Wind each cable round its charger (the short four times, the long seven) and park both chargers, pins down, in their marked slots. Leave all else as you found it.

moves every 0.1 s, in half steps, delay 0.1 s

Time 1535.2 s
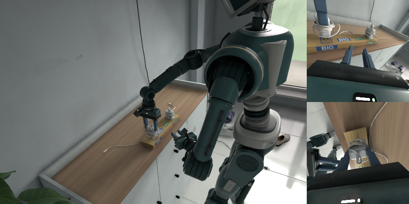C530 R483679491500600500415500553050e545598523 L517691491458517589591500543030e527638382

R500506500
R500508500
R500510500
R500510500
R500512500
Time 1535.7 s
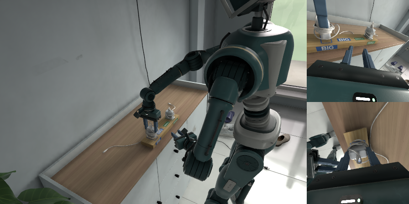C530 R483681491500600500415500553050e546599522 L517691491458517589591500543030e527638382

R500512500
R500510500
R500508500
R500508500
R500510500
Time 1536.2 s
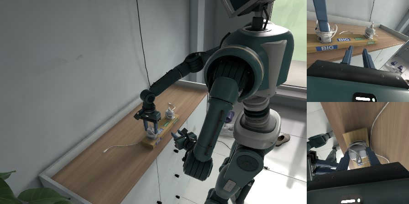C530 R483684491500600500415500553050e546601520 L517691491458517589591500543030e527638382

R500500500
hold
hold
hold
hold
hold
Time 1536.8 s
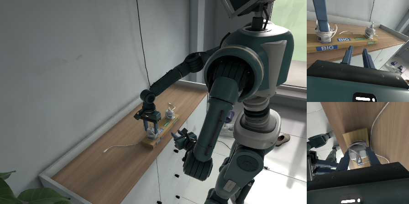C530 R483684491500600500415500553050e546601520 L517691491458517589591500543030e527638382

R500500500500500500510
R500500500500500500509
hold
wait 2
R500492500
R500478500500500500513
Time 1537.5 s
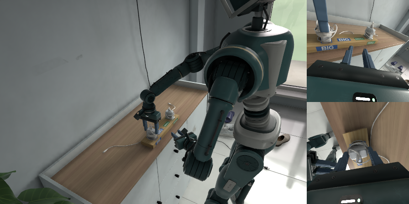C530 R483684491500600500415500553059e546601520 L517691491458517589591500543030e527638382

R500454502
R500432500
R500410502
R500398500e494438534
R500430502
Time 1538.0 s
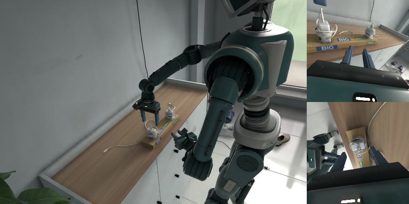C530 R483666491500600500415500553072e545593528 L517691491458517589591500542030e527638382

R500474500
hold
hold
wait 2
R500502500
hold
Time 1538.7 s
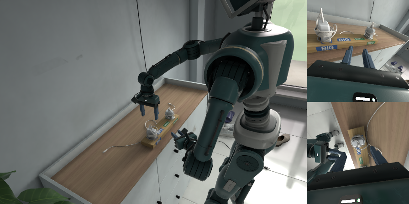C530 R483660491500600500415500553072e544587530 L517691491458517589591500543030e527638382

R500502502
hold
hold
hold
R496500508500480500460
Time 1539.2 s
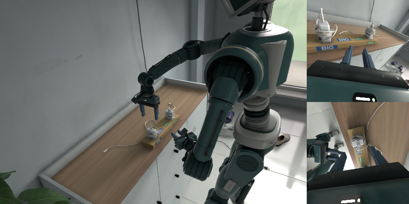C530 R483660491500600500415500553072e544587530 L517691491458517589591500543030e527638382

R491500519500456500460
R488504531500434500463
R486508537500418500500
R486514539500410500500e502504504
R486524537500408500479e500508498
